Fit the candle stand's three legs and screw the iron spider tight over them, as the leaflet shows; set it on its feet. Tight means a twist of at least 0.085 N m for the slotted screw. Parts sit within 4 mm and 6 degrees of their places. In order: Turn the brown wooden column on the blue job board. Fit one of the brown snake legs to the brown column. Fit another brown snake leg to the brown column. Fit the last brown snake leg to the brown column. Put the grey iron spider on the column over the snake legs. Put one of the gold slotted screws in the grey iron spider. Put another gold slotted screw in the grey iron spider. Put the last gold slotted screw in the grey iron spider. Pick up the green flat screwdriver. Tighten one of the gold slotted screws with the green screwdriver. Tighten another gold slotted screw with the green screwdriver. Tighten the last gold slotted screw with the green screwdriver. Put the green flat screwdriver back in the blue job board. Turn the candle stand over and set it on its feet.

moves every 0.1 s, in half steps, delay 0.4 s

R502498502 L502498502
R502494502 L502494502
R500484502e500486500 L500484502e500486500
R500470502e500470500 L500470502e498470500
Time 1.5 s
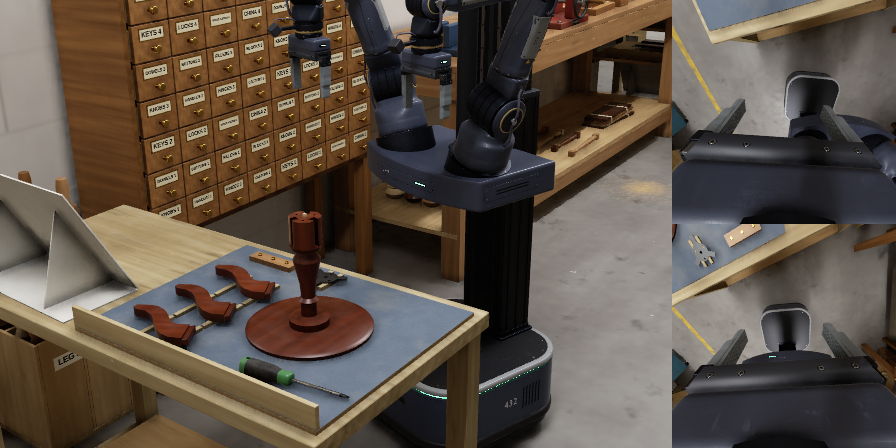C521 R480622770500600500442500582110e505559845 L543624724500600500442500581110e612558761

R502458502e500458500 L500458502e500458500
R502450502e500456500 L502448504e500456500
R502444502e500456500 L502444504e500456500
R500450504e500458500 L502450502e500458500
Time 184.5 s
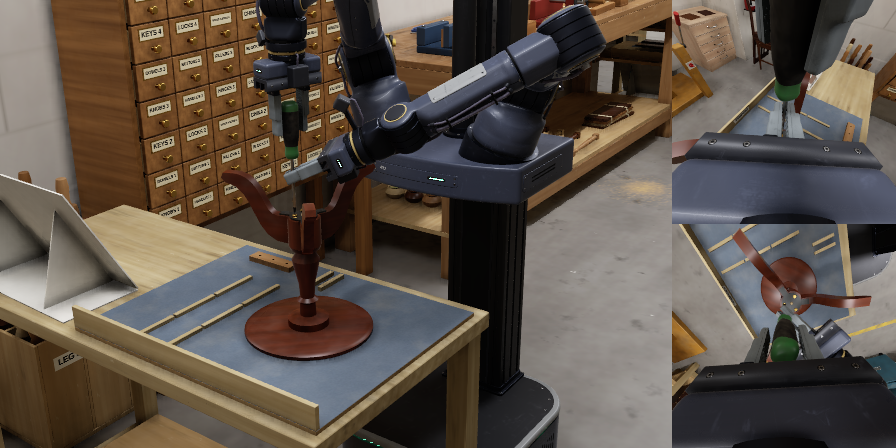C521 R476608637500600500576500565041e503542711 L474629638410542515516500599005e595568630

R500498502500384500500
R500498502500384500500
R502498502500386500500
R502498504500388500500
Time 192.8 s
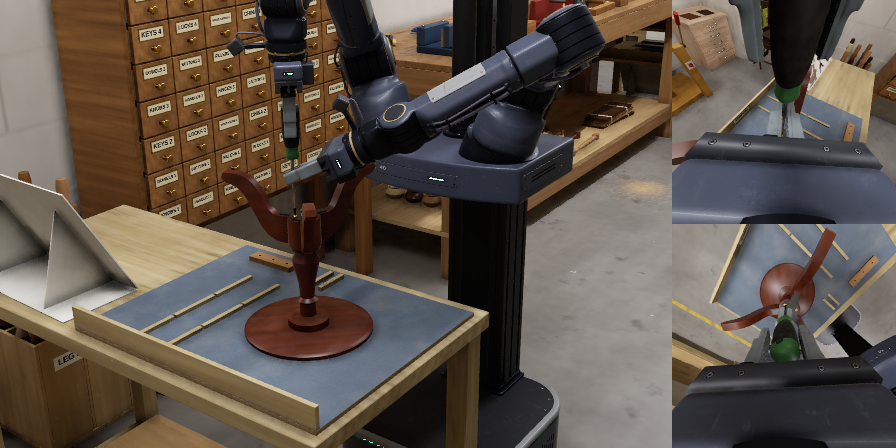C521 R476608637499600500481500598041e497541713 L473630638410542515516500599005e595568630

R500498502500396500500
R502498504500414500500
R502500504500440500460
R502500504500466500500
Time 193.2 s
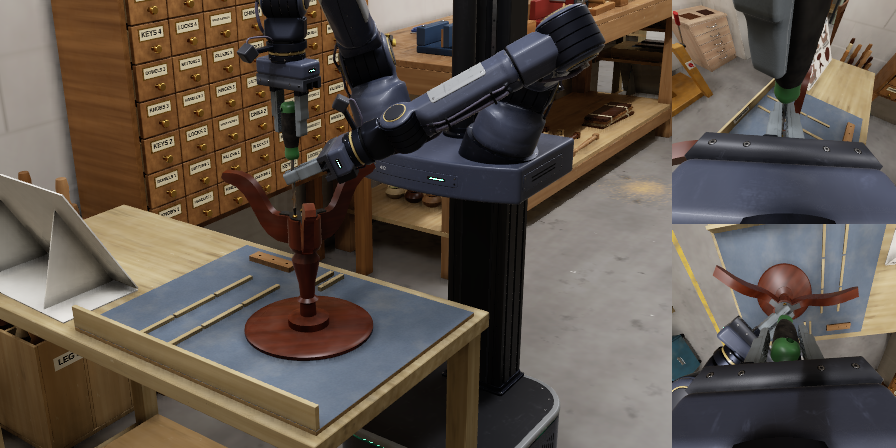C521 R477608637500600500417500556041e492542714 L473629638410542515516500599005e595568630

hold
hold
hold
hold
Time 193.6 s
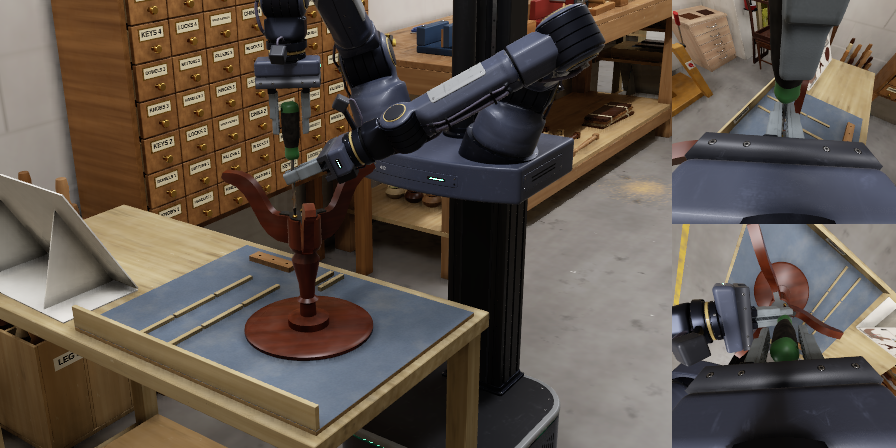C521 R477608637500600500400500497041e488542715 L473630638410542515516500599005e595568630

hold
hold
R502498502498522500500 L500498502500500500515
R500498502498546500500 L500498502500500500511
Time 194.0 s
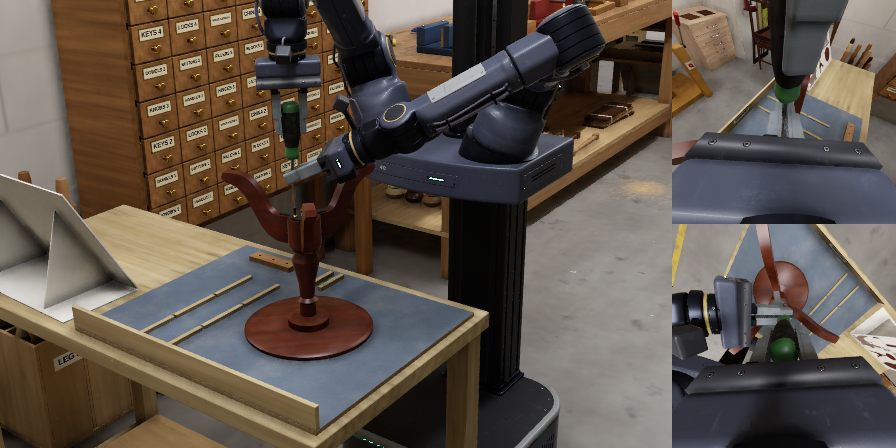C521 R477608637500600500400500491031e488542715 L473629638410542515516500599005e595568630

R500500502500572500500
R500500502500586500500
R500500502498574500500 L502500502
R500500502498550500500
R500500502498536500500
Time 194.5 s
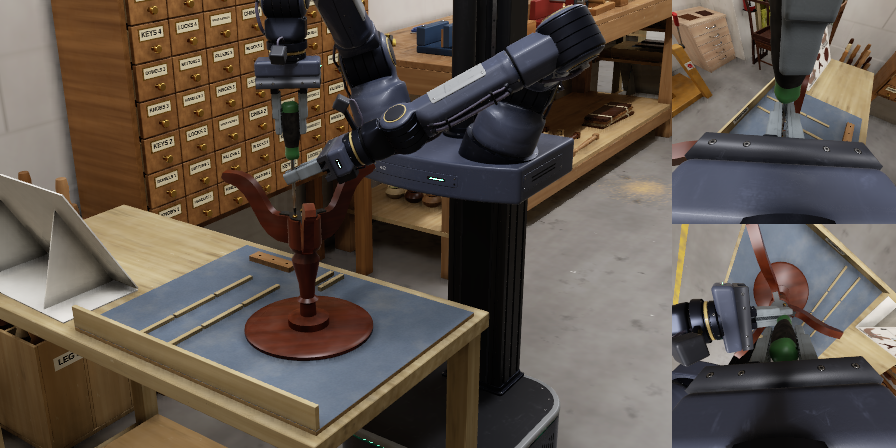C521 R477608637500600500400500507031e489542715 L473629638410541516517500599005e595568630

R500500502498534500500
R500500502498534498500
R500500502498536500500 L500498504
R500502502498560500500
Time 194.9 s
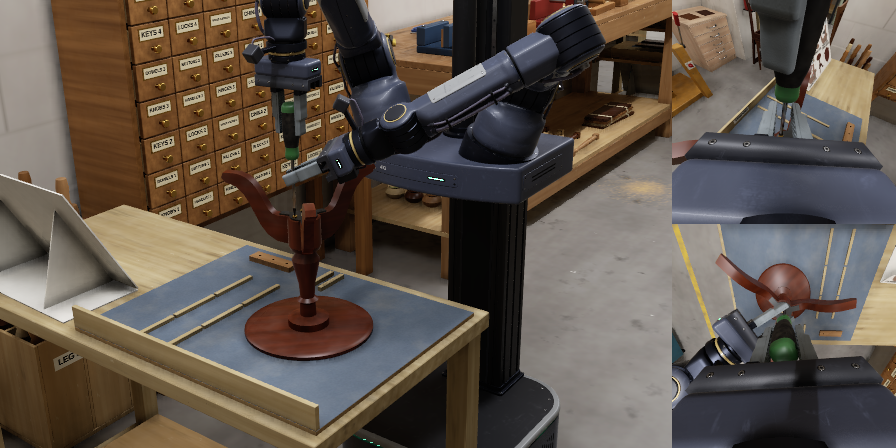C521 R476608637500600500416500555031e492542714 L474630638410542515517500599020e595568630

R500502502498586500500
R500502502500600500500e525502490 L506496503
R500502502500598500500 L512494501
R502504502498582500500 L520488498
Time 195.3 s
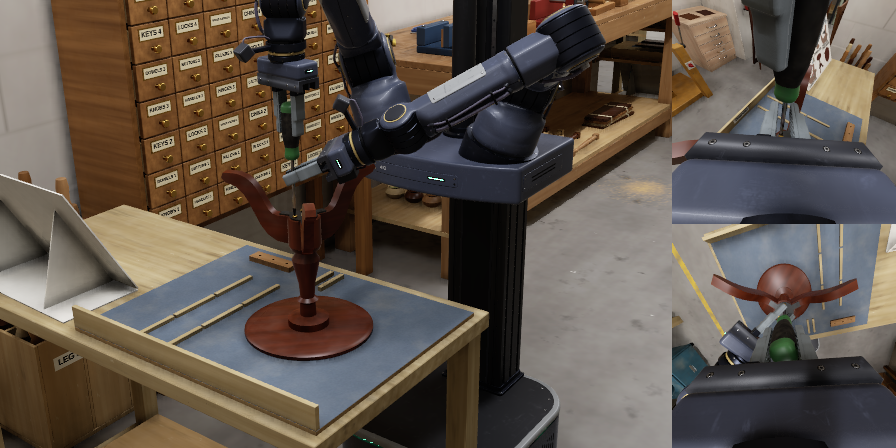C521 R476608637500600500433500574031e493541714 L473630638410542515517500599016e595568630

R502504504498560500500 L528484496
R500504502498532500500 L536482497
L541480495
L541482495
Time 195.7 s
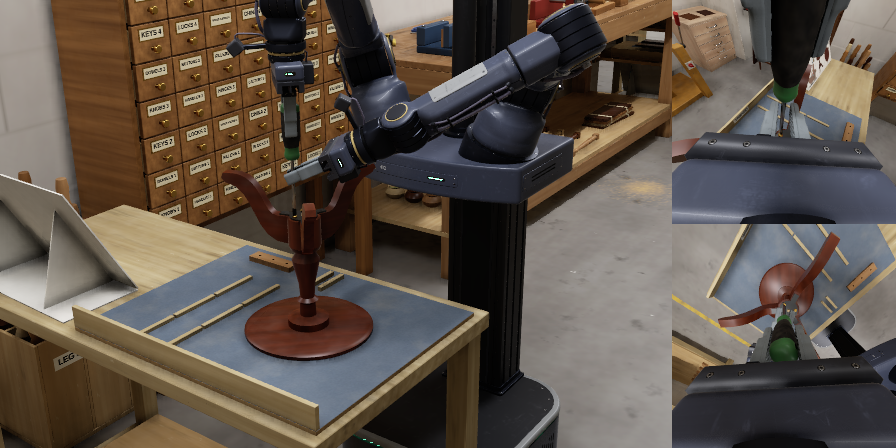C521 R476608637500600500493500600031e498541712 L475629638410542515517500599016e596568630

L534484497e522472520
L524488500e515478515
L514492499e507488509
L506494501e504496504
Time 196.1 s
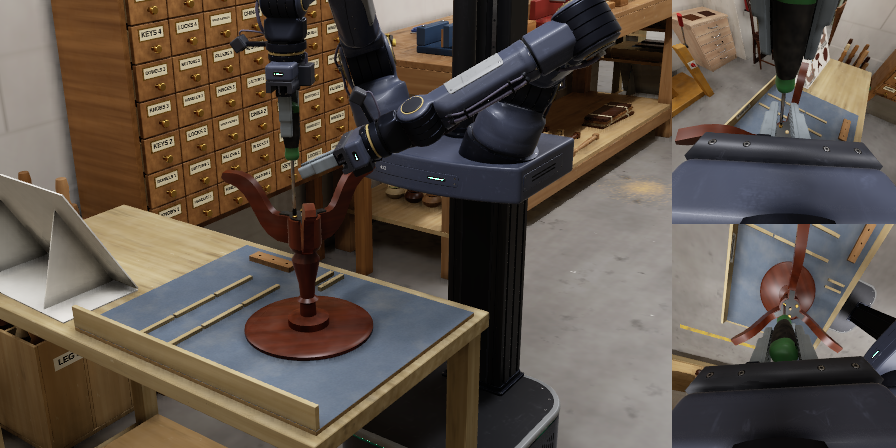C521 R476608637499600500521500598031e499541712 L482625637410542515516500599016e603563633

Le500498502
hold
hold
R500504502498506500500
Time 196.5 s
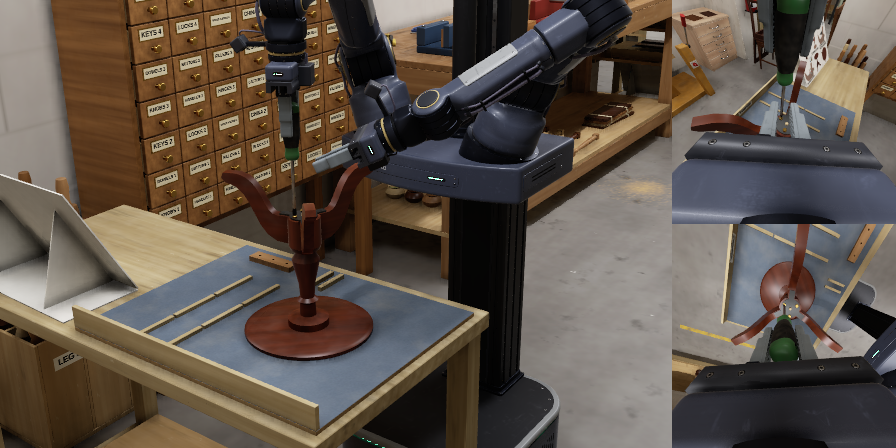C521 R476608637499600500521500598031e499541712 L487623636410542515516500599016e607559636

R500504502498514500500
R500504502498518500500
R500504502498518500500
R500504502498518500500
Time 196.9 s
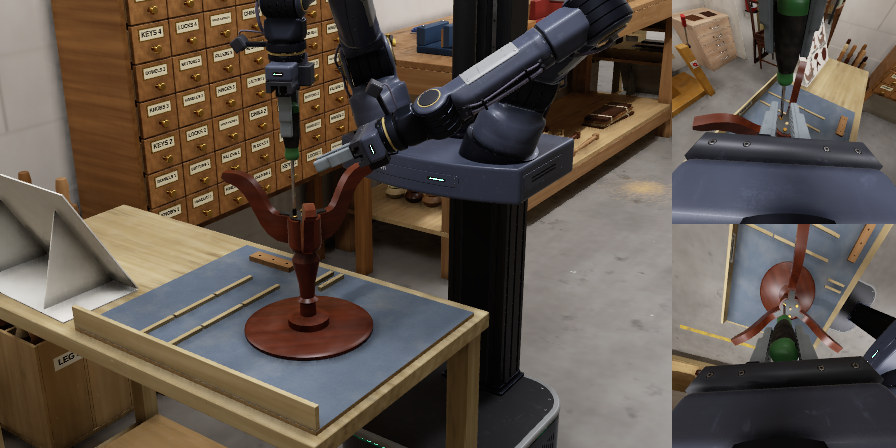C521 R476608637499600500521500598031e499542712 L488623636410542515517500599016e607559636

R500504502498516500500
R500504502498516500500
R500504502498518500500
R500504502498518500500
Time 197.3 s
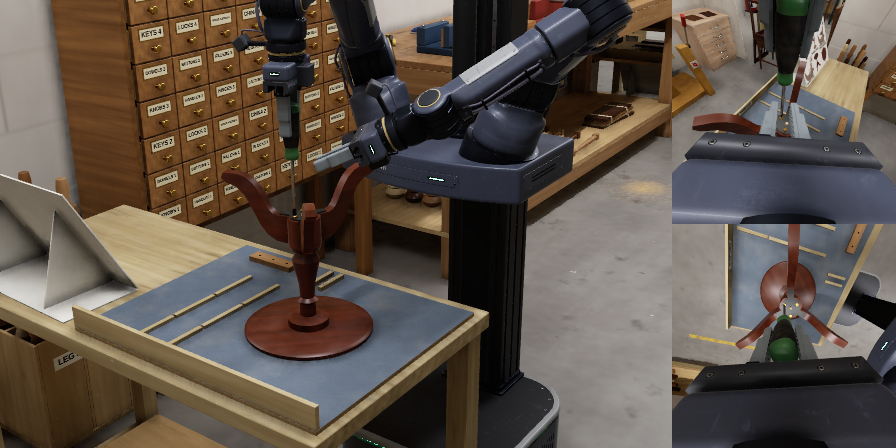C521 R476608637499600500533500594031e500542712 L488623636410542515517500599016e607559636

R500504502498518500500
R500504502498518500500
R500504502498518500500
R500504502498518500500
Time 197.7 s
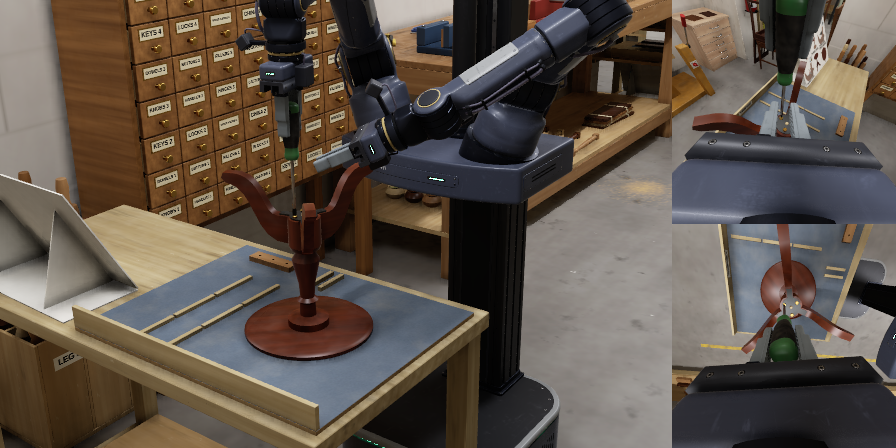C521 R476608637500600500545500589031e501542711 L488623636410542515517500599016e607559636

R500504502498518500500
R500504502498518500500
R500504502498516500500
R502504502498514500500
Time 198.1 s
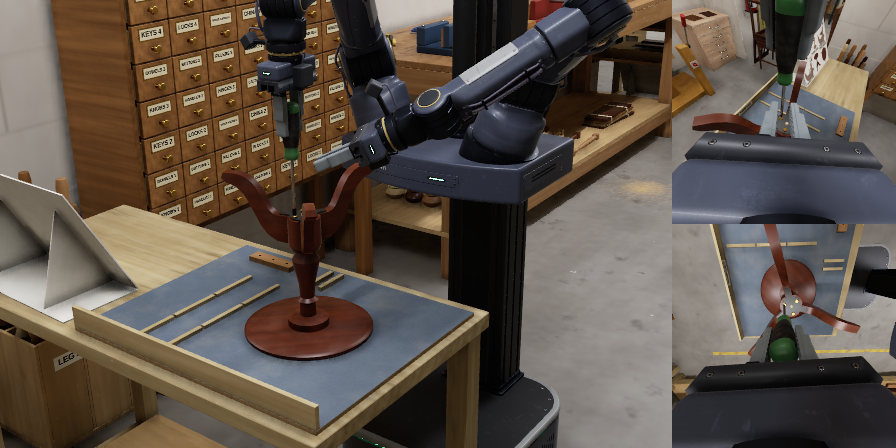C521 R476608637500600500557500582031e501542711 L488623636410542515517500599016e607559636

R500498502500498500500
hold
hold
hold
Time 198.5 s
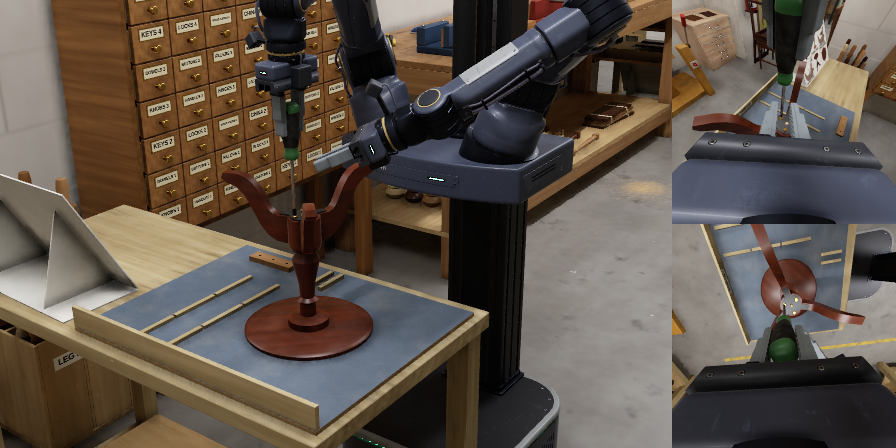C521 R476608637500600500567500575031e502542711 L488623636410542515517500599016e607559636

hold
R500492504 L500492504
R500484504500496500500 L500486504
R500480504 L500482504
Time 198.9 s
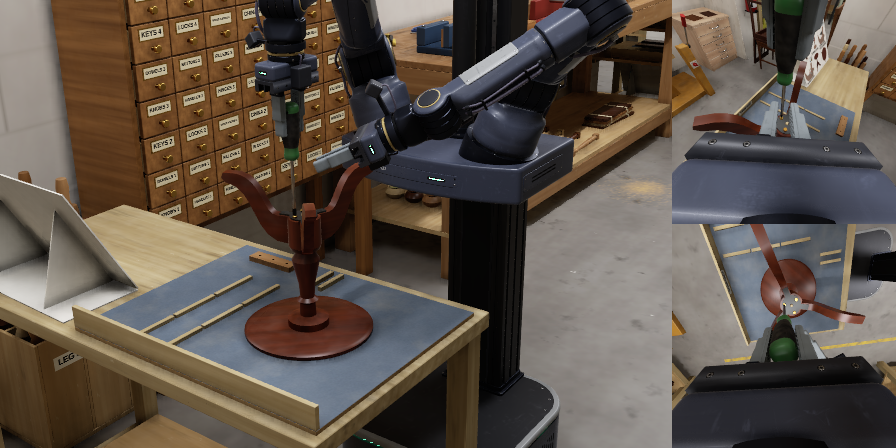C521 R476608637500600501566500575031e502542711 L488623636410542515517500599016e607559636

R500482504498492500500 L500484502
R502488502498474500500 L500490502
R504494502500452500500 L502496504
R506498503500424500500 L506500503502500500500
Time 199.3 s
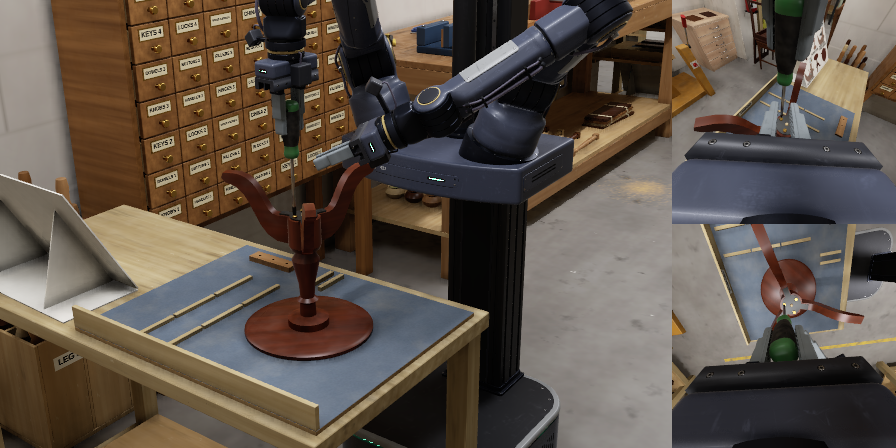C521 R476607637500600501565500576031e502542711 L488621636410542515517500599016e607557637

R508498505500400500500 L508500503
R510498505500392500500 L510500505
R510498503500388500500 L507498507
R510498505500388500500 L508500505
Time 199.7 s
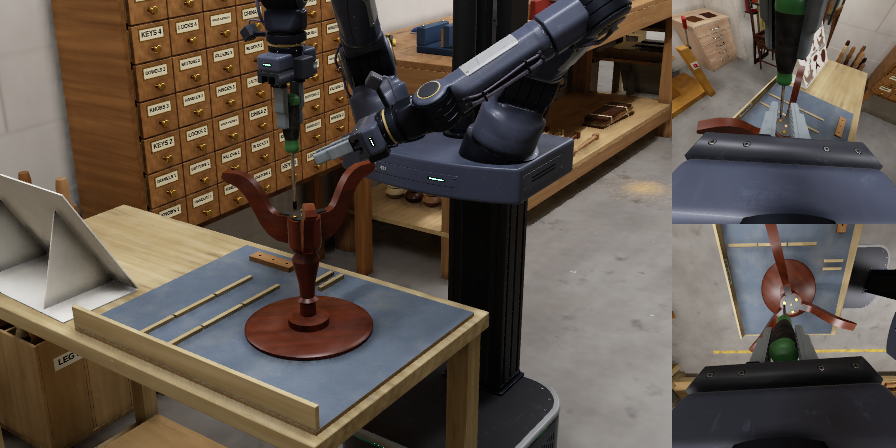C521 R476605637499600500550500587031e501541712 L488620636410542515517500599016e607556638

R510498505500388500500 L508500503
R510498505500390500500 L510500503500500502500
R510498505500390500500 L508498505
R510496505500390500500 L508498505
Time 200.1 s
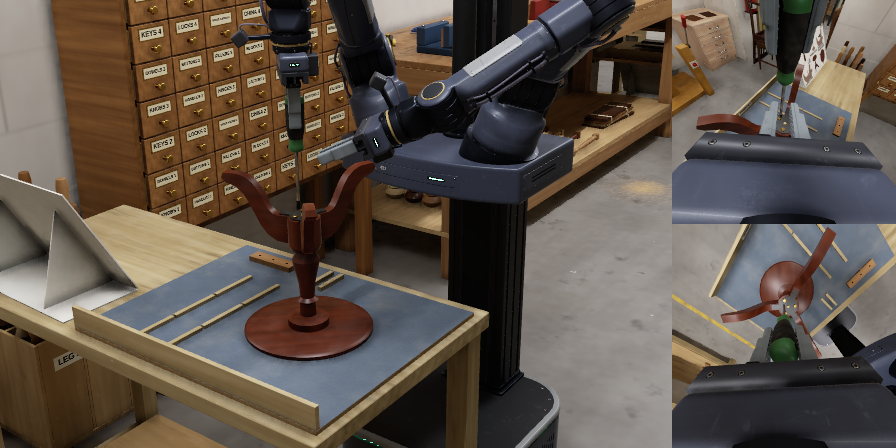C521 R478605637499600500476500597031e498540714 L489620636410541515517499599016e609556639

R507496507500388500500 L507498507498500500500
R507498507500388500500 L507500507
R507498507500388500500 L508500505
R510498505500388500500 L508500503
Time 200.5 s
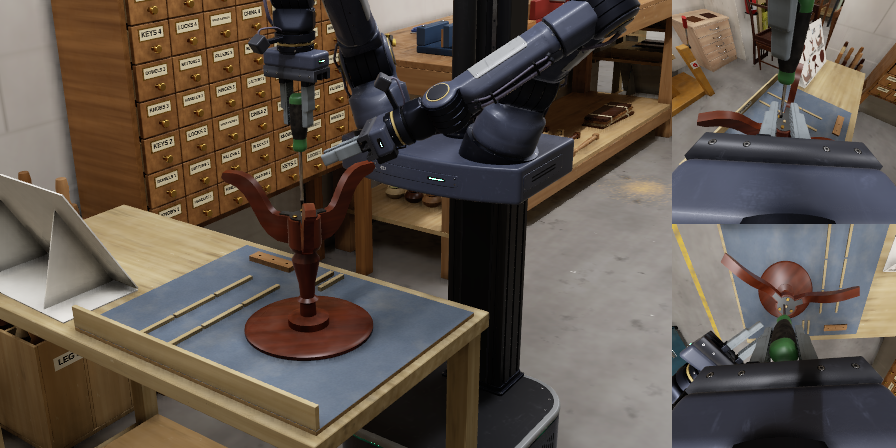C521 R480605638500600499413500549031e494540716 L491620636410541515516499599016e611556639

R507498507500388500500 L508498505498500500500
R507498507500386500500 L507498507
R505498506500390500500 L507498507
R508498505500388500500 L506498504500500498500
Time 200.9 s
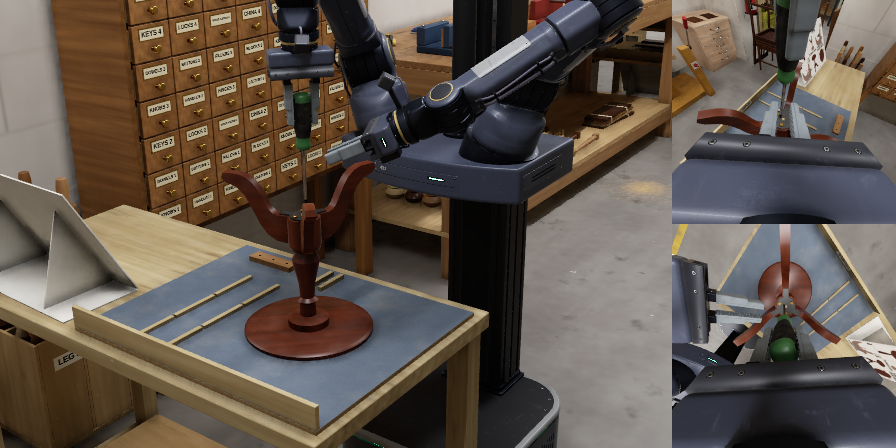C521 R482604638500600499404500471031e490540717 L493620637410541515516500599016e612556639

R506498504500392500500 L506498503
R506498504500412500500 L506498504
R504500504500434500500
R502502502500464500500 L502504502
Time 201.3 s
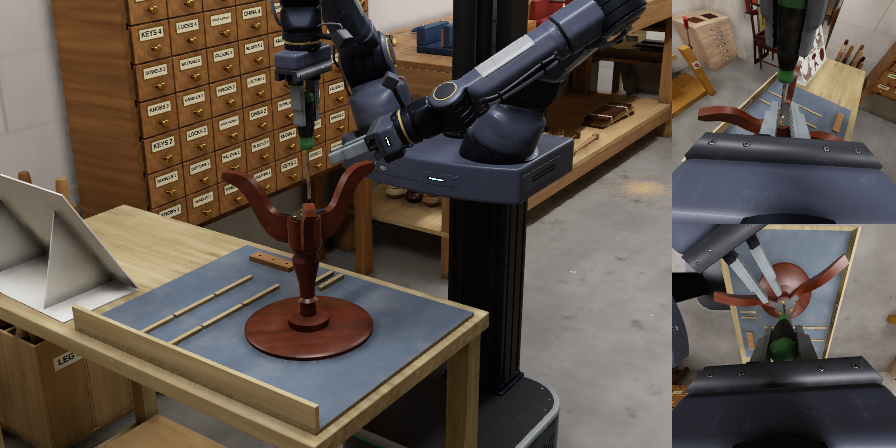C521 R484604639500600500456500410031e485541718 L495620637410541515516501599016e614556640

R500506502 L500508502
R500504502500498500500
hold
R500498504 L500500502
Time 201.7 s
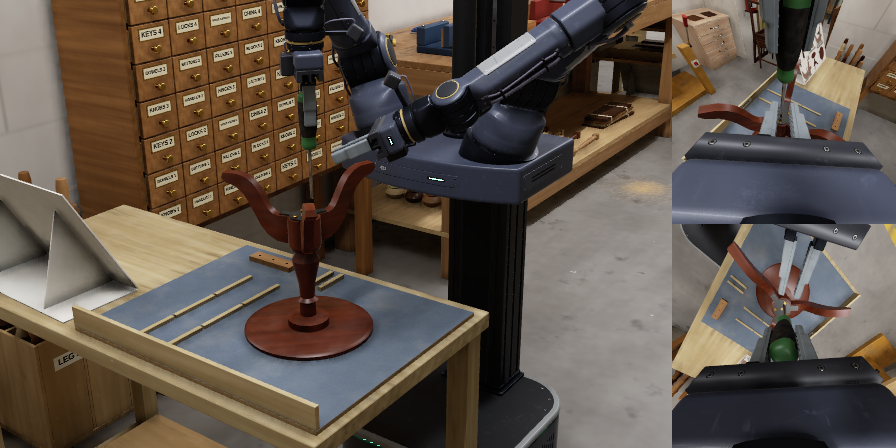C521 R485604639500600500520500402031e483542718 L496620638410542515516500599016e614555641

L500500502500500498500
hold
hold
hold
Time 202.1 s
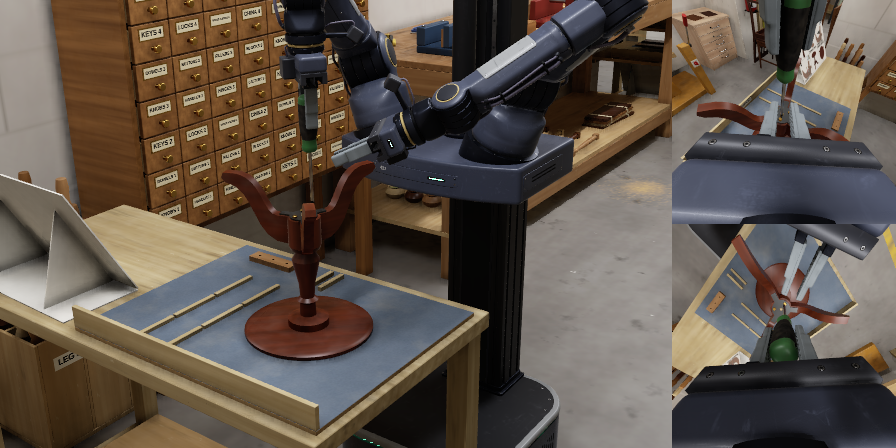C521 R485605639500600501526500403031e482543717 L496621637410542515516500599016e614556640

hold
R500500502500504500500
R500500502500508500500
R502500502500514500500
R502500502500520500500
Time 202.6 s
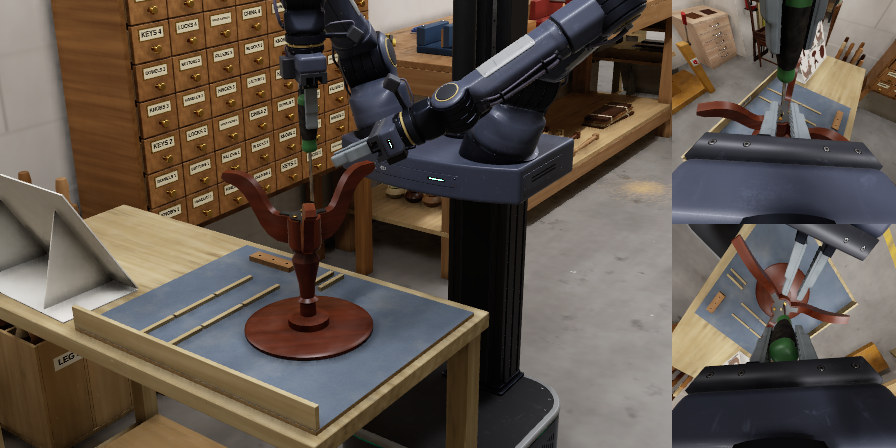C521 R485605639500600501526500403031e482543717 L496621637411542515516500599016e614555640

R502500504500522500500
R500502502500518500500
R500502502500510500500
R500502502500504500500
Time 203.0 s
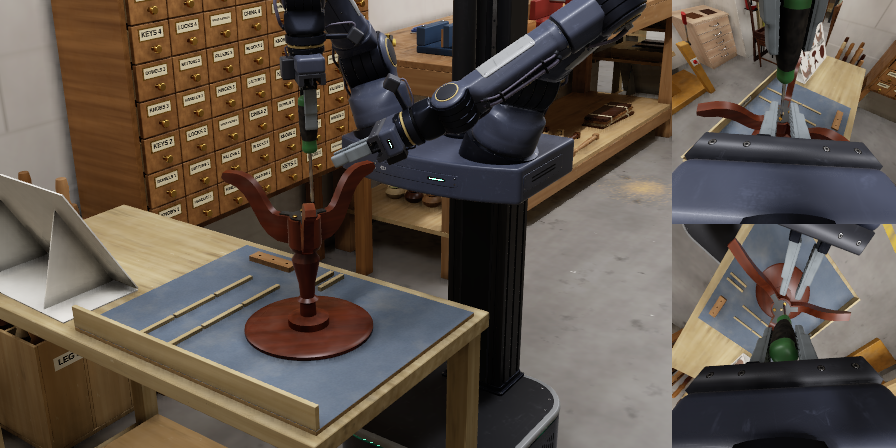C521 R485606639500600501518501402031e483543717 L496621637411542515516500599016e614555640

R502502504
hold
hold
hold
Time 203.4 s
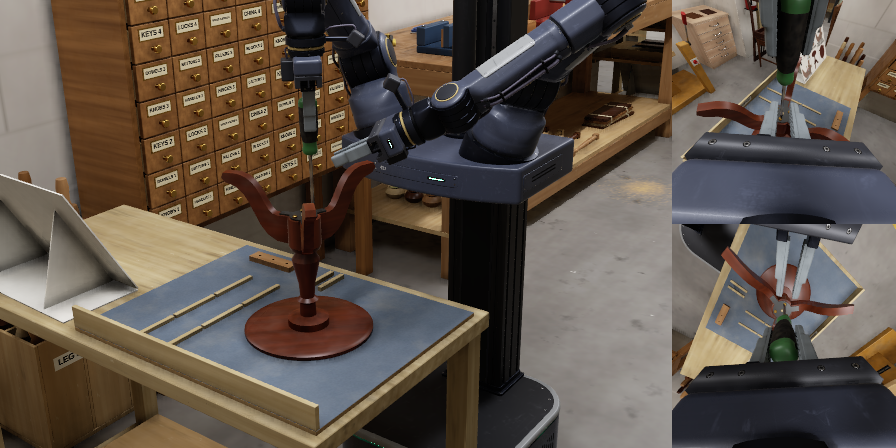C521 R485607639500600501507501400031e483543717 L496621637411542515516500599016e614555640

R500502502
R502502500500500500500
R504502500500500502500
R506502499498500504500
R504502496
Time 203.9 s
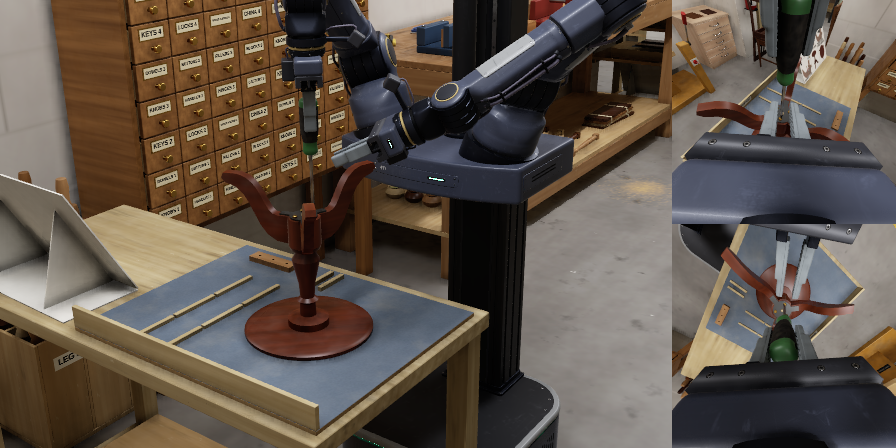C521 R485607639500600501507501400031e483543717 L496621637411542515516500599016e614555640

R502502496
R500502496
R500500496
hold
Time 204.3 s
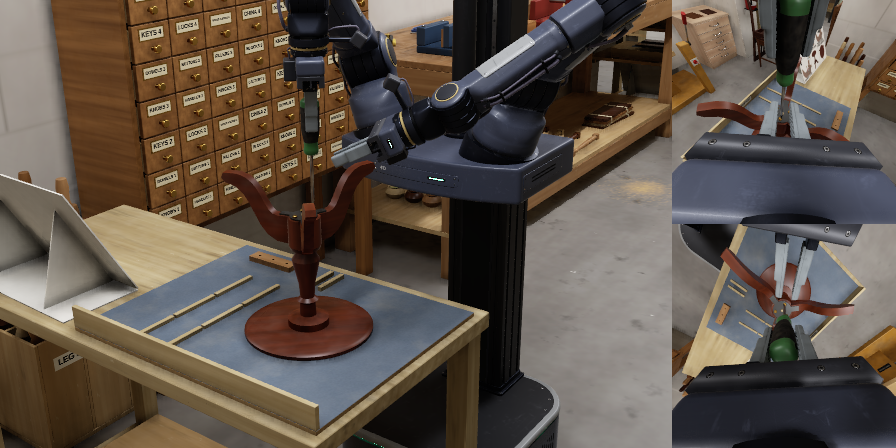C521 R486607639498600501507501400031e484543716 L496621637411542515516500599016e614555640

R502500496
hold
R500500496
hold
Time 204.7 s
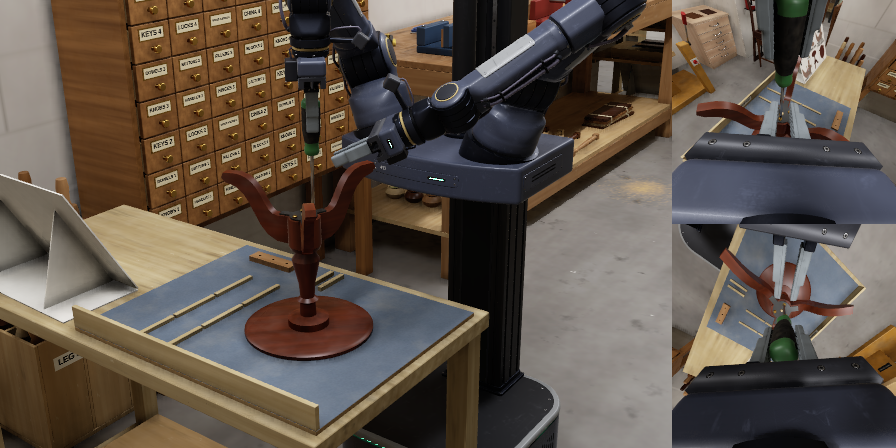C521 R486607638498600502507502400031e485544715 L496621637411542515516500599016e614555640

hold
hold
R500502502
R498504504494500497500
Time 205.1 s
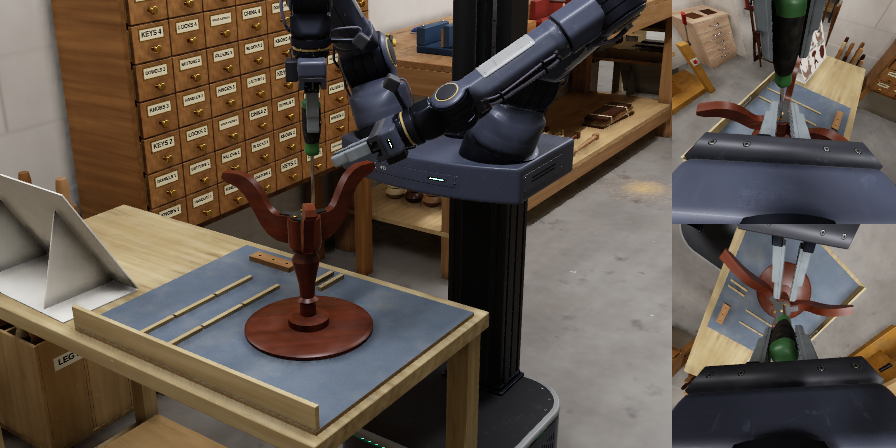C521 R486607638498600502507503400031e485544715 L496621637411542515516500599016e614555640

R496504506496500496500
R493502507
R496502506498500498500
hold
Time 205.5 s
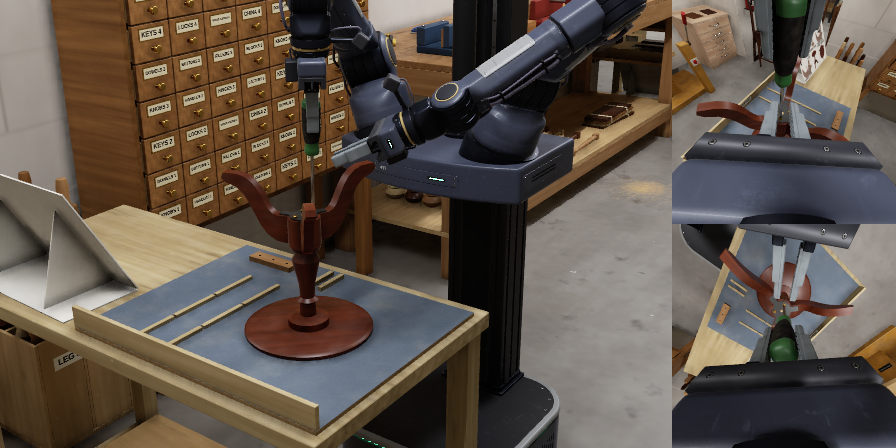C521 R486607638498600502507502400031e485544715 L496621637411542515516500599016e614555640

R500502504
hold
R500502504500504500500
R500502504500522500500 L496500504
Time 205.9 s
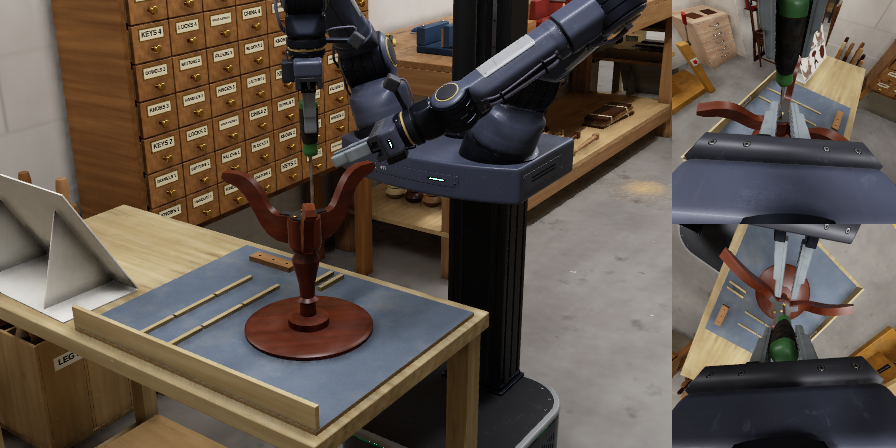C521 R485607638500600501507501400031e483543717 L496621637411542515516500599016e614555640

R500502504500546500500 L492504505
R500502502500576500500 L486508505
R500502502500598500500 L478512504
R502502502500610500500 L471516506
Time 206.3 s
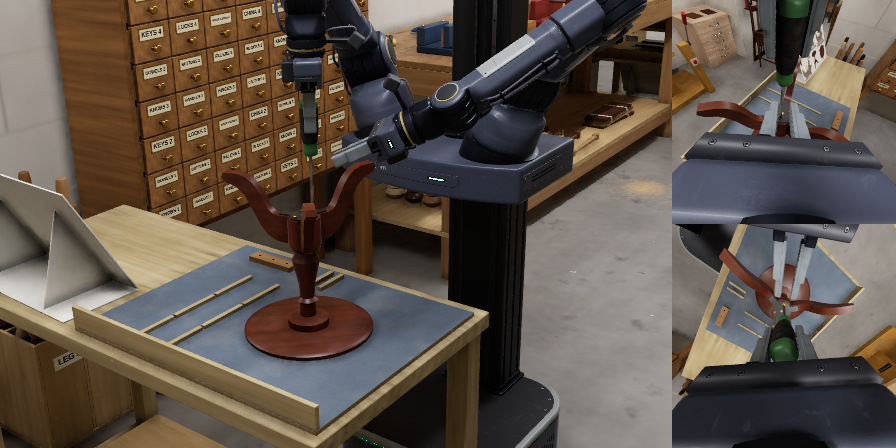C521 R485607638500600500504500400031e483543717 L496621637411542515516500599016e614555640

R502502502500612500500 L469516507
R502502502500612498500 L469516505
R502502502500612498500 L471516506
R502502502500614500500 L473516506
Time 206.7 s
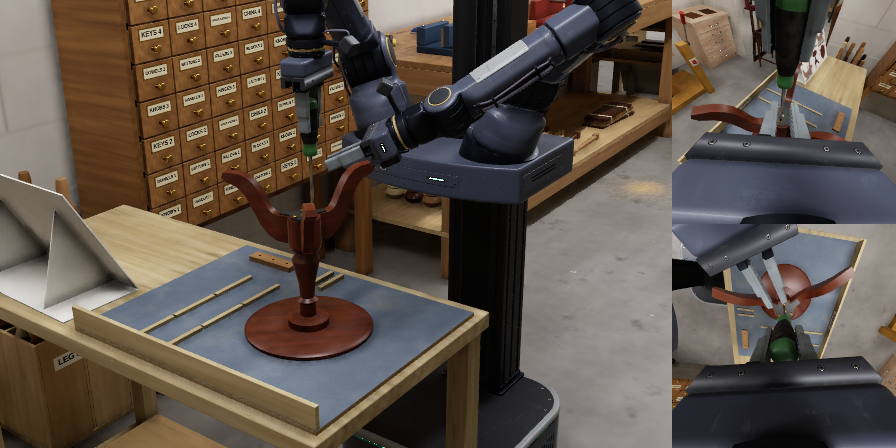C521 R485607638500600500448500414031e486542717 L492624638411542515517500599016e611558638

R504502502498612500500 L475514506
R502502502498610498500 L482508504
R502502502498610498500 L490504503
R502502500498610498500 L496502502
